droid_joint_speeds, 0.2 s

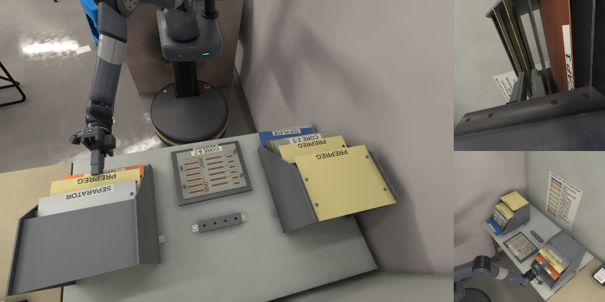R joints 35 71 61 -46 -52 123, 747 -331 181, 100 -2 0, 0 0 -100, 12. Torso joints 524. Base. Camera 1041 -71 798, -42 17 -89, 22 97 8

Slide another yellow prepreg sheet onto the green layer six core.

[-0.06, 0.09, -0.25, -0.05, 0.16, 0.12, 0.89, 0.000, 0.000, 0.000, 0.00]
